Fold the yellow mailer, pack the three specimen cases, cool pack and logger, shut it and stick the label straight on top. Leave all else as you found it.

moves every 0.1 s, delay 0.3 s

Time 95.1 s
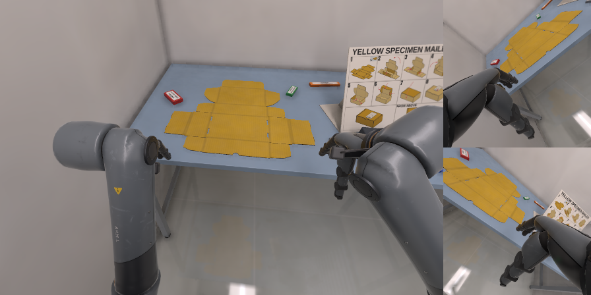C546 R563595324500600500514500599096t517487622i529606624m506607625r482607621e602608247 L459605329500600500485500401096t517513622i529394623m506393625r482393621e461625252 E509545

hold
R500498500 L500498500
R500494500e500494500 L500494500e500494500
R500488500e500487499 L500488500e500487499
R500482500e500482499 L500483500e500482498
R500478499e500479501 L500478499e500479502
R500474500e500478504 L500473500e501478506
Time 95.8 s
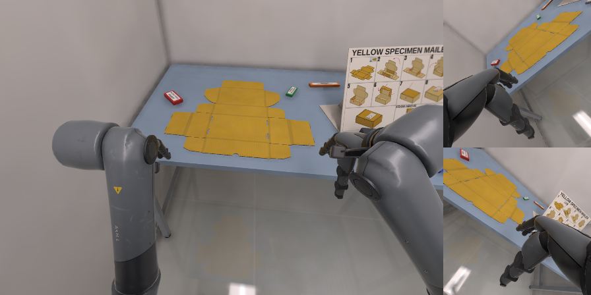C546 R563595324500600500514500599096t517487622i529606624m506607625r482607621e602609247 L459605329500600500485500401096t517513622i529394623m506393625r482393621e461626252 E509545

R500474500e500478504 L500474500e501478506
R500479500e500479501 L500480500e500480500
R500481500e500480499 L500481500e499480499
R500480500e500480500 L500480500e500480500
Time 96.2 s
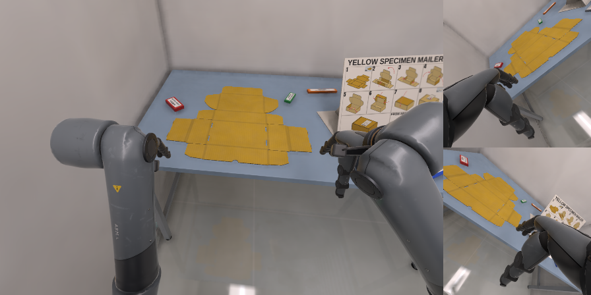C546 R563593324500600500514500599096t517487622i529606624m506607625r482607621e602607248 L459603329500600500485500401096t517513622i529394623m506393625r482393621e461625254 E509545

R500480500e500480500 L500480500e500480499
R500480500e500480499 L500480500e500480499
R499480500e500480500 L500479500e500479500
R499479500e500479500 L500479500e500479500
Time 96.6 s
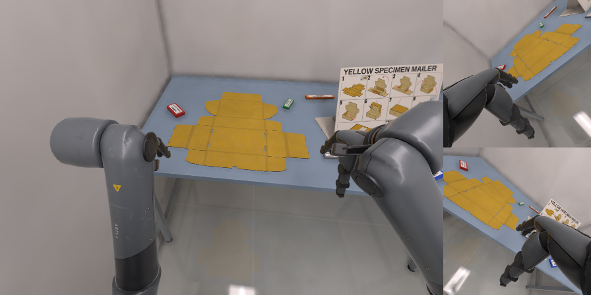C546 R563594324500600500514500599096t517487622i529606623m506607625r482607621e602607248 L459603329500600500485500401096t517513622i529394623m506393625r482393621e461625254 E509545

R500479500e500479500 L500480500e500479499
R500479500e500479500 L500479500e500479500
R500479500e500479500 L500479499e500479500
R500480500e500480499 L499480499e500480499
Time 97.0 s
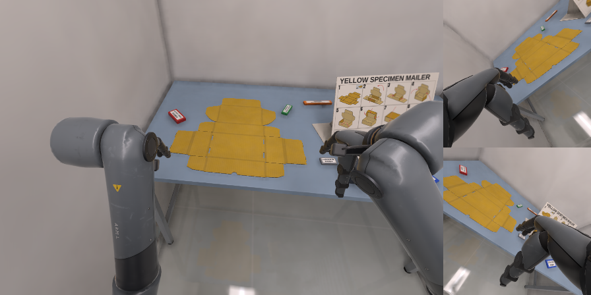C546 R563594324500600500514500599096t517487622i529606624m506607625r482607621e602608248 L459603329500600500485500401096t517513622i529394623m506393625r482393621e461626254 E509545

R500480499e500480499 L500480500e500480499
R500480499e500480499 L500480500e500479499
R500484500e500481496 L500484500e499480495
R500489500e500485495 L500489500e499484493
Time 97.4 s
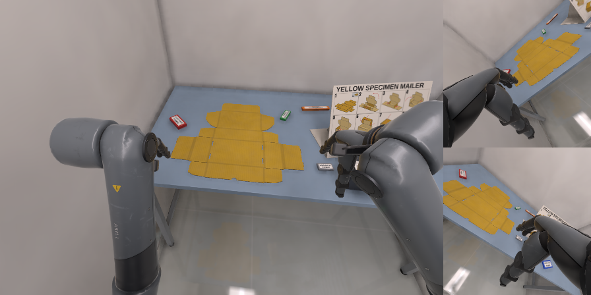C546 R563594324500600500514500599096t517487622i529606624m506607625r482607621e602607248 L459603329500600500485500401096t517513622i529394623m506393625r482393621e461625254 E509545

Re500493497
R500499500
hold
hold
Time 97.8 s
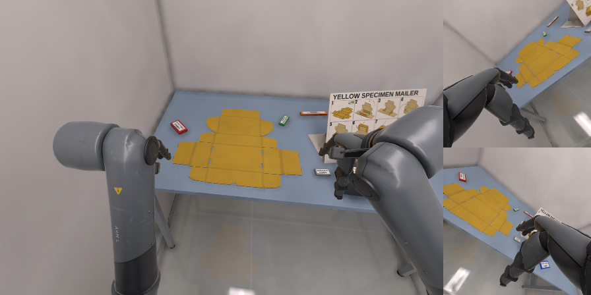C546 R563596324500600500514500599096t517487622i529606623m506607625r482607621e602608247 L459605329500600500485500401096t517513622i529394623m506393625r482393621e461625252 E509545

hold
hold
Lm500505500r500501500
Lm500529496r502518501
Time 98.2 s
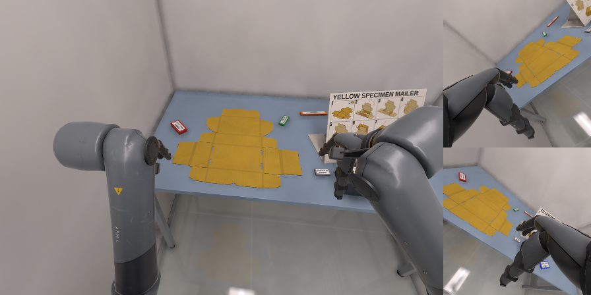C546 R563595324500600500514500599096t517487622i529606623m506607625r482607621e602608247 L459605329500600500485500401096t517513622i529394623m506393625r482393621e460625251 E509545

Lm500553478r504547491
Li500501500m500552461r505562462
Lm500530457r503544447
Lm500510473
